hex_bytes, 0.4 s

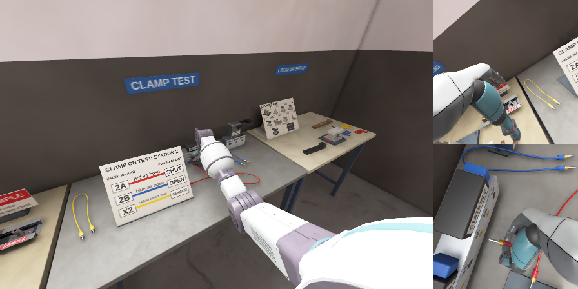R -154 659 796, -71 70 -6, 65 69 33, 2, tips 25 41 133, 28 70 136, 9 56 77. L -647 361 239, -7 99 13, 50 15 -85, 119, tips 21 14 152, 30 -130 154, 6 -130 154. Base. Head -30 32. Camera 702, 0 54 84, 100 0 0

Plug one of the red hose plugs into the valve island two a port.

800800800800800800FFF800800800800800800800800800800800800800800800000800800800800800800800800800800800800800800
